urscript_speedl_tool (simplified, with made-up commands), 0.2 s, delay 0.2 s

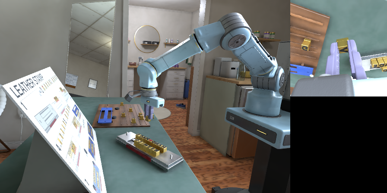R 20 246 754, 0 100 1, 66 0 -75, 15. Base. Camera 312, 1 21 98, 100 -4 0

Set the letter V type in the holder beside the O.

speedl(in_tool([-0.133, 0.039, -0.009, 0.01, -0.02, -1.24]), a=5)
rq_move(255)
set_base([0.000, 0.000, 0.00])
